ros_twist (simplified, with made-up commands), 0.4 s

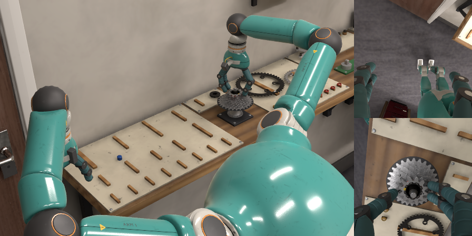R 376 -577 951, 2 2 -100, 100 -7 2, 52, tips 0 -36 146, 12 34 147, -12 33 146. L 399 252 1105, 0 0 -100, 0 -100 0, 126, tips 0 75 145, 12 -74 147, -12 -74 147. Base. Camera -331 964 1913, 44 -72 -53, -87 -50 -5

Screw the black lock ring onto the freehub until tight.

right_twist: {linear: {x: 0.005, y: -0.002, z: 0.032}, angular: {x: 0.00, y: 0.00, z: 0.07}}
right_gripper: {position: 0.056}
right_thumb: {thumb_x: 0.000, thumb_y: 0.000, thumb_z: 0.000}
right_index: {index_x: 0.000, index_y: 0.004, index_z: 0.000}
right_middle: {middle_x: 0.000, middle_y: 0.000, middle_z: 0.000}
left_twist: {linear: {x: 0.000, y: 0.000, z: 0.000}, angular: {x: 0.00, y: 0.00, z: 0.00}}
left_gripper: {position: 0.126}
left_thumb: {thumb_x: 0.000, thumb_y: 0.000, thumb_z: 0.000}
left_index: {index_x: 0.000, index_y: 0.000, index_z: 0.000}
left_middle: {middle_x: 0.000, middle_y: 0.000, middle_z: 0.000}
cmd_vel: {linear: {x: 0.000, y: 0.000}, angular: {z: 0.000}}
